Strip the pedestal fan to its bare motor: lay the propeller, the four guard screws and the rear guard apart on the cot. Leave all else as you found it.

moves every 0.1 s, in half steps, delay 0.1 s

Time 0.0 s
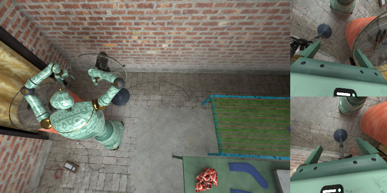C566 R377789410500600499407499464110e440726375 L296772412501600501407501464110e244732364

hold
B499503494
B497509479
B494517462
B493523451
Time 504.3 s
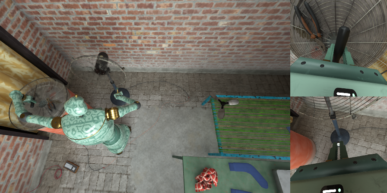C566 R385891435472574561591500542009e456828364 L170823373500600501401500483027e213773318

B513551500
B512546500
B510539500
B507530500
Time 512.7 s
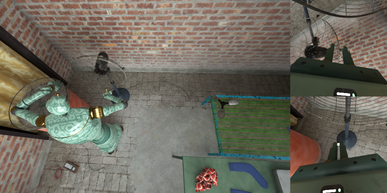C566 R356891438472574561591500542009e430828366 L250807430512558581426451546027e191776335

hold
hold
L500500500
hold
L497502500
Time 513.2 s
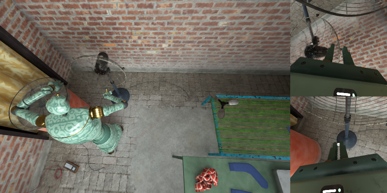C566 R356891438472574561591500542009e430828366 L249807430512557581425451546027e191776335

hold
hold
hold
B500499499
B499494496
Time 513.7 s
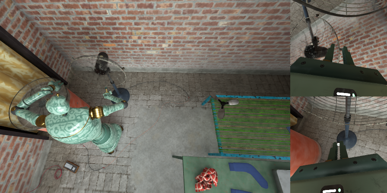C566 R357891438472574561591500542009e430828366 L249807430512557581425451546027e191776335

B498488491
B498481487
B497475483
B496470478
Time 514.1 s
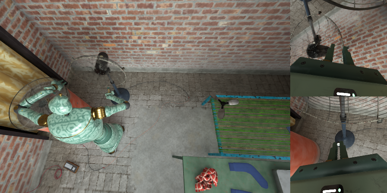C566 R366890437474574562592500539009e436828364 L259807432515557581427452548027e197776338

B495465474
B494460471
B494456469
B493452465
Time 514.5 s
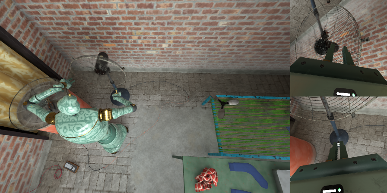C566 R393891434479574564595500532009e455828356 L285807438521557579431452554027e214776348

B492449463
B492446462
B492445461
B491444459
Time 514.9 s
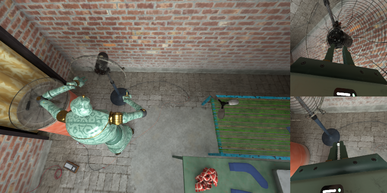C566 R430890425486574566598500521009e482828342 L323807442530557576437451561027e242776360

B491444459
B492445460
B492445461
B492447462
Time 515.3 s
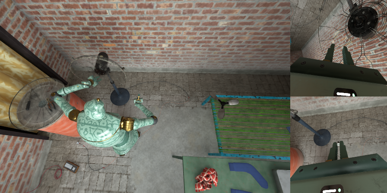C566 R473891410495574567600500507009e516828317 L370807441540557571446452569027e282776372

B493451465
B493454467
B494458470
B495463473
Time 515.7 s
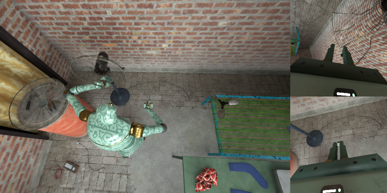C566 R503891395502574567600500497009e537828298 L404807436547557567454451574027e309776376

B496468476
B496473481
B497479485
B498485489
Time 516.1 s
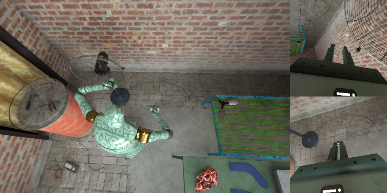C566 R520891384506574567600500491009e548828286 L424807431551557564458451577027e326776378

B499492494
B500497498
B502497498
B506494495
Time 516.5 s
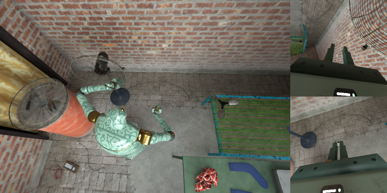C566 R524890382507574567599500490009e551828283 L427807430552557563459452577027e329776378

B509491491
B512488488
B515485486
B518482483
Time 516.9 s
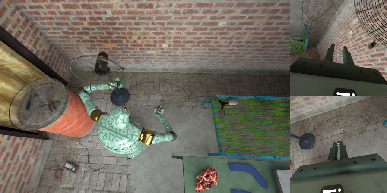C566 R533890382509574566599500486009e557828282 L439807433554557562462451579027e339776384

B520479480
B522476478
B525474476
B527472474
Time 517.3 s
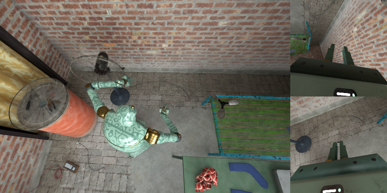C566 R553890380514574566598500480009e569828279 L462807438558557558467451581027e359776395

B528471473
B528470472
B529469471
B530468470
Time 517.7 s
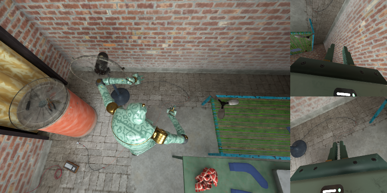C566 R577890376519574564596500472009e585828274 L491807441563557553474451584027e385776408

B530468470
B530469471
B529469471
B528470472
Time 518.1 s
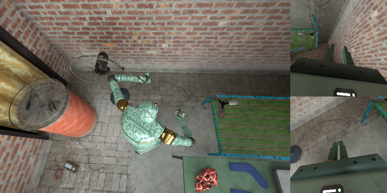C566 R602891370525574562593500463009e601828267 L523807442567557547482452586027e414776419

B527472474
B526474475
B523475477
B521478479
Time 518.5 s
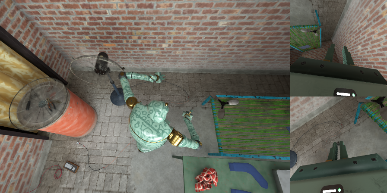C566 R623891363529574560590500456009e614828260 L550807441570557542488452587027e439776425

B519481482
B516483484
B513486487
B510490490
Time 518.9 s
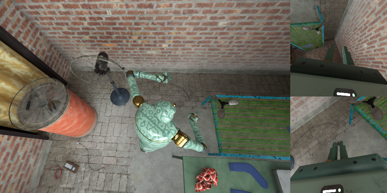C566 R637891357532574559588500452009e623828255 L567807439572557538493451587027e456776429

B507493494
B504496497
hold
B501500499
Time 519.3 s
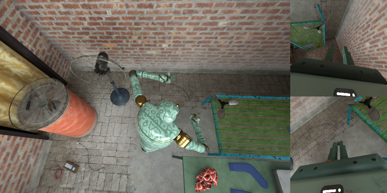C566 R640891355533574558587500451009e625828254 L571807438573557537494451587027e460776430

B503501497
B505501496
B506501495
B507501494
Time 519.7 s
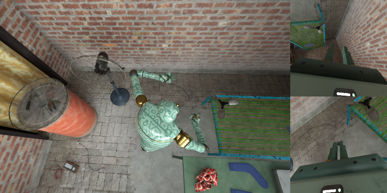C566 R641891356534574558587500450009e625828254 L573807439573557537494451587027e461776431

B509502492
B510502491
B512502490
B514503489
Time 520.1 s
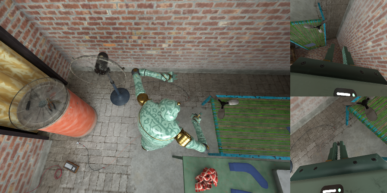C566 R645891356535574557585500448009e626828255 L578807441574557535497451587027e466776435

B515503488
B516503487
B517503485
B518503484
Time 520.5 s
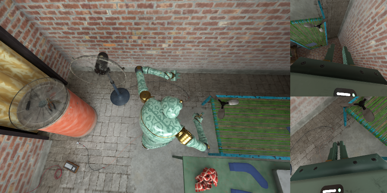C566 R650890357537574556583500445009e628828256 L587807444575557532500451587027e475776442

B520503483
B521504483
B522504482
B523504480
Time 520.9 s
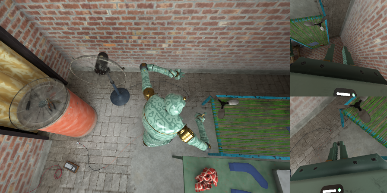C566 R658891357540574554580500441009e630828258 L600807447577557528504451587027e487776451

B525504479
B526505479
B526505478
B527505477
